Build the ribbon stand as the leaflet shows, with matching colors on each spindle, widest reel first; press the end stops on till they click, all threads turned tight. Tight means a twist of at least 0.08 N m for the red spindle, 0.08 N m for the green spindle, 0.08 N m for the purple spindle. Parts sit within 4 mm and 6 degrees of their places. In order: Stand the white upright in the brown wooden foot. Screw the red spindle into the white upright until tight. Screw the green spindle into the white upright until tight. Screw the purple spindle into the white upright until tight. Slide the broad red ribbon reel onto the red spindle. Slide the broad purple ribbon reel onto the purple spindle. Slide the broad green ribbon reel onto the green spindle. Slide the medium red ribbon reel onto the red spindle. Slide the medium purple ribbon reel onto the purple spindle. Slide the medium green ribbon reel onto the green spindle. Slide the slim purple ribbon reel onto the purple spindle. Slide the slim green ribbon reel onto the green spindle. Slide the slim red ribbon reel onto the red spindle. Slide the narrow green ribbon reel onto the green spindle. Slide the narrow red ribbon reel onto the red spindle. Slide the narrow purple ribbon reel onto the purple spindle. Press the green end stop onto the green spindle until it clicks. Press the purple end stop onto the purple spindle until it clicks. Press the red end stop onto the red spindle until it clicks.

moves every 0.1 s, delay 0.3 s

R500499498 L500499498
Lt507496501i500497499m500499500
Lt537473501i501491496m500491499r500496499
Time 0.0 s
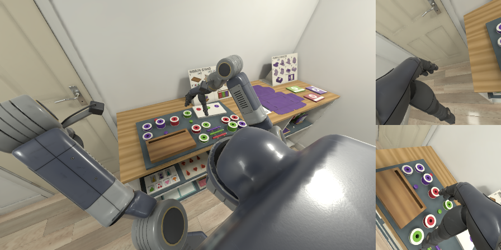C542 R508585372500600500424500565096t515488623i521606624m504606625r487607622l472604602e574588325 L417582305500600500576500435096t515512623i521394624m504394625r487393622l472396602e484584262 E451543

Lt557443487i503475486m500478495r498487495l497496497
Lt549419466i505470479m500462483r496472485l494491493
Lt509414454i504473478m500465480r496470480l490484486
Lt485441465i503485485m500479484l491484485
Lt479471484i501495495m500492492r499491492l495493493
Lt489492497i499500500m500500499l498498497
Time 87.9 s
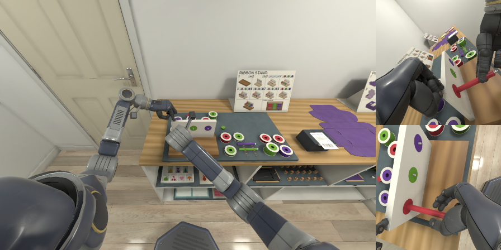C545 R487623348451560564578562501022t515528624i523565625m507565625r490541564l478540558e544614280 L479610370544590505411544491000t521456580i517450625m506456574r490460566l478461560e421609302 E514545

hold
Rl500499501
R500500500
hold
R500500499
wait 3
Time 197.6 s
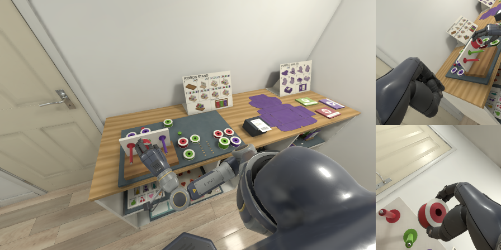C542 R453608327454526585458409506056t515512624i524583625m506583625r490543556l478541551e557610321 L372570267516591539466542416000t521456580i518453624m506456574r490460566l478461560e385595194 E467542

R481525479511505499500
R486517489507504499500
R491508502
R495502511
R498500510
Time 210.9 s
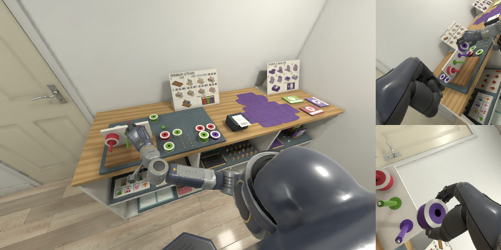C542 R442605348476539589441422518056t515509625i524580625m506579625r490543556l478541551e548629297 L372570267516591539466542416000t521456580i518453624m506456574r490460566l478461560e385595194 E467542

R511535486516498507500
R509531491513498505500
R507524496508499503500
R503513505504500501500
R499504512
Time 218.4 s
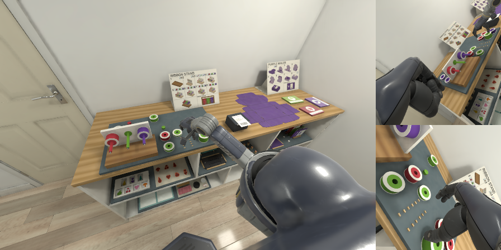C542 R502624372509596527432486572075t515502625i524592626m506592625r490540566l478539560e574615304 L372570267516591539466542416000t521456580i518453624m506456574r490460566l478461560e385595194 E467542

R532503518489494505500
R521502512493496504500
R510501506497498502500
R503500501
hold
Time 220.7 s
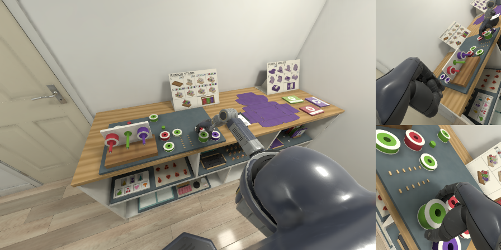C542 R523644385500600500425500567067t515505625i524588626m506586625r490540566l478539560e579611303 L372570267516591539466542416000t521456580i518453624m506456574r490460566l478461560e384595194 E467542

Rt500503500i500496500m500499500
Rt500499500i500496500
Ri500495500m500501500
Rt500503500i500499500m500498500
Rt500513500i499497500m500494499r500500498l501500498
R500494499t501521498i499494499m500490498r500500497
R498488498t501521498i499491499m500490498r500500497l501500497
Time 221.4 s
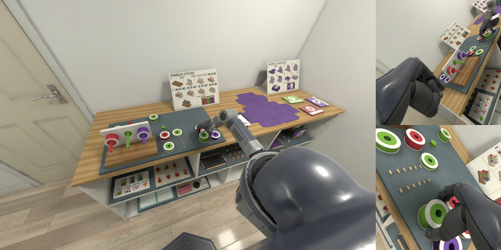C542 R523644385500600500425500567061t515506625i524581626m506582626r490540566l478539560e579612303 L372570267516591539466542416000t521456580i518453624m506456574r490460566l478461560e384595194 E467542

R489487493503502498500t501521497i499489498m500488497r500500497
R477489487507505495500r500500497l501500497
R465489479511506493500r500500497
R457487473513506493500i499490499m500489498r500500497l500500498e487512497
R454486470515505494500r500500497l500500498e484512498
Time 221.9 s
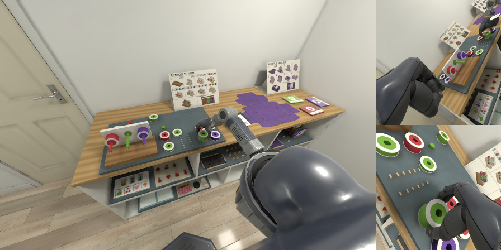C542 R521640384502600502426500568056t516510625i524581625m506581625r490540562l479539557e579611303 L372570267516591539466542416000t521456580i518453624m506456574r490460566l478461560e384595194 E467542

R455486469517503495500e480514499
R456486467518501496500r499501498l500501498e477515498
R457487467518499497500e476514498
R458488468518497498500e477512497
R460489468519496500500r500502499l500501499e479511495
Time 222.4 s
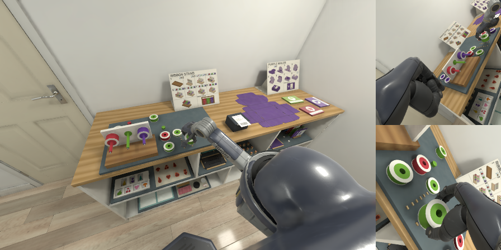C542 R499633370514595527433489573056t515509624i524580625m506580625r491540558l479539553e571618301 L372570267516591539466542416000t521456580i518453624m506456574r490460566l478461560e385595194 E467542

R463490469519496502500e482510493
R465491471518495502500
R467493473517494503500
R468495475517494504500
R469496478517494505500
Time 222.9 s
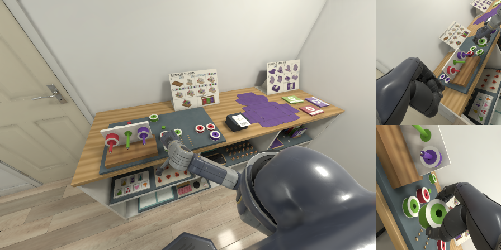C542 R476627354513580559429466562056t516509624i524580625m506580625r490542556l478541551e560625299 L372570267516591539466542416000t521456580i518453624m506456574r490460566l478461560e385595194 E467542

R471497479517493506500
R473498480517493507500
R473499482516493508500
R474500485516493509500
R475502487516493509500
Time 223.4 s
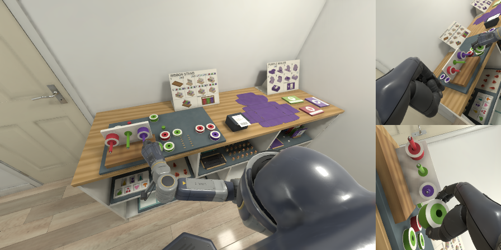C542 R457623341499557582427443539056t516509624i524580625m506580625r490542556l478541551e553628296 L372570267516591539466542416000t521456580i518453624m506456574r490460566l478461560e385595194 E467542

R475503488515494510500e484499508
R476504490514494511500
R477506492514494511500
R478507494514494511500
R482505496511495510500
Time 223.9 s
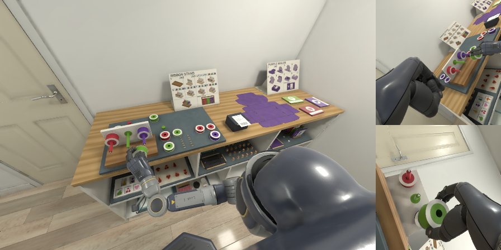C542 R441623333480529594436424510056t516509624i524580625m506580625r490542556l478541551e546628299 L372570267516591539466542416000t521456580i518453624m506456574r490460566l478461560e385595194 E467542

R487504499508497507500
R492502506504498504500
R496500512
R499499509500500500500
hold
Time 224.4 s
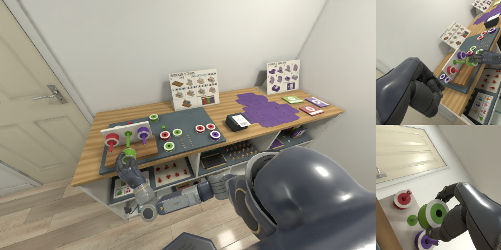C542 R429625330468502595451414485056t516509624i524580625m506580625r490542556l478541551e532626304 L372570267516591539466542416000t521456580i518453624m506456574r490460566l478461560e385595194 E467542

hold
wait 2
R502500500
R503500501
hold
hold
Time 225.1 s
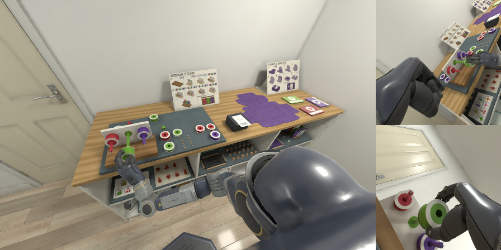C542 R428625333468501595452414485056t516509624i524580625m506580625r490542556l478541551e532626305 L372570267516591539466542416000t521456580i518453624m506456574r490460566l478461560e385595194 E467542

R501499499
hold
R500499502
R498500506502501501500
R497501508
R496500509502501501500
R497500511
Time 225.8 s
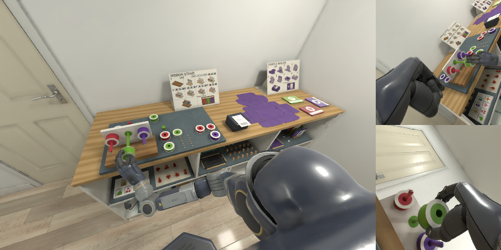C542 R428625334468501595452414485056t516509624i524580625m506580625r490542556l478541551e532626305 L372570267516591539466542416000t521456580i518453624m506456574r490460566l478461560e385595194 E467542

R497500512
R496498518
R493498525
R492499529
R491499530
